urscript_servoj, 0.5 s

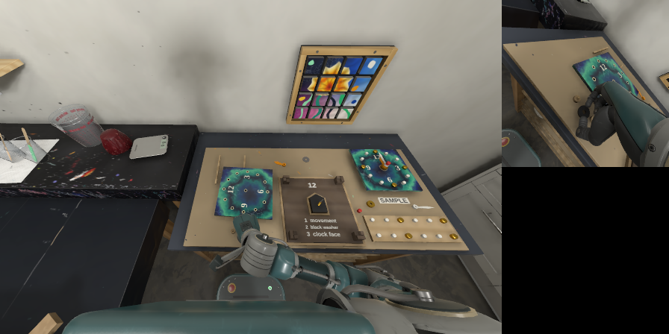R joints 8 30 -69 135 -11 -87 53, 282 29 817, 0 0 -100, 94 34 0, 12, tips 17 28 107, 18 64 108, 7 45 63, -10 42 57, -22 41 51. Torso joints 729. Base. Head 0 54. Camera 124 -3 1441, 59 0 -81, 0 -100 0
servoj([0.1436, 0.5230, -1.1991, 2.3517, -0.1967, -1.5109, 0.9252])
rq_move(224)
set_thumb([0.017, 0.028, 0.107])
set_index([0.018, 0.064, 0.108])
set_middle([0.007, 0.045, 0.063])
set_ring([-0.010, 0.042, 0.057])
set_little([-0.022, 0.041, 0.051])
set_torso([0.729])
set_base([0.000, 0.000, 0.0000])
set_head([0.0015, 0.9424])

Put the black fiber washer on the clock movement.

servoj([0.1847, 0.5382, -1.0927, 2.3925, -0.1058, -1.5857, 0.9187])
rq_move(255)
set_thumb([0.017, 0.032, 0.105])
set_index([0.019, 0.059, 0.106])
set_ring([-0.011, 0.043, 0.056])
set_little([-0.021, 0.041, 0.051])
set_head([0.0013, 0.9407])
